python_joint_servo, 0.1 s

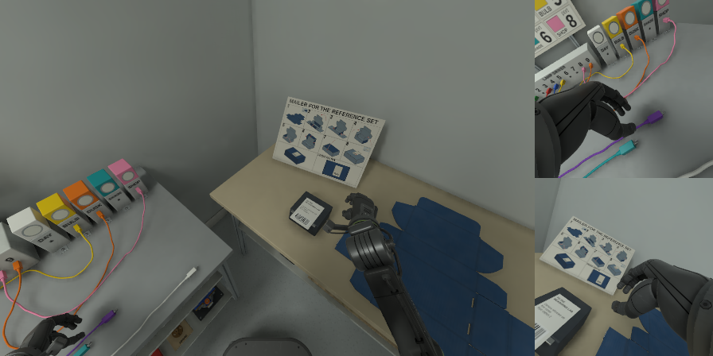R joints -11 20 -13 133 -24 -65 58, 465 -231 1016, 52 2 -85, 76 -48 45, 21, tips 13 22 104, 20 56 106, 5 57 105, -8 34 56, -18 33 50. L joints -60 12 41 129 33 -43 37, 187 454 908, 20 -17 -96, -64 -77 0, 21, tips 13 -23 104, 20 -57 105, 5 -56 105, -8 -34 55, -18 -33 50. Torso joints 845. Base. Head 0 48. Camera 129 1 1514, 67 0 -74, 0 -100 0
right.servo_j([-0.187, 0.344, -0.219, 2.323, -0.422, -1.137, 1.019])
right.gripper.move(0.021)
right.move_thumb(0.013, 0.022, 0.104)
right.move_index(0.020, 0.056, 0.106)
right.move_middle(0.005, 0.057, 0.105)
right.move_ring(-0.008, 0.034, 0.056)
right.move_little(-0.018, 0.033, 0.050)
left.servo_j([-1.052, 0.203, 0.724, 2.259, 0.572, -0.745, 0.654])
left.gripper.move(0.021)
left.move_thumb(0.013, -0.023, 0.104)
left.move_index(0.020, -0.057, 0.105)
left.move_middle(0.005, -0.056, 0.105)
left.move_ring(-0.008, -0.034, 0.055)
left.move_little(-0.018, -0.033, 0.050)
torso.move(0.845)
base.move(0.000, 0.000, 0.000)
head.move(0.001, 0.837)

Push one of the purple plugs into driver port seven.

right.move_thumb(0.013, 0.022, 0.105)
right.move_index(0.020, 0.057, 0.106)
right.move_little(-0.017, 0.033, 0.049)
left.servo_j([-0.956, 0.166, 0.652, 2.244, 0.449, -0.789, 0.668])
left.move_little(-0.018, -0.033, 0.049)
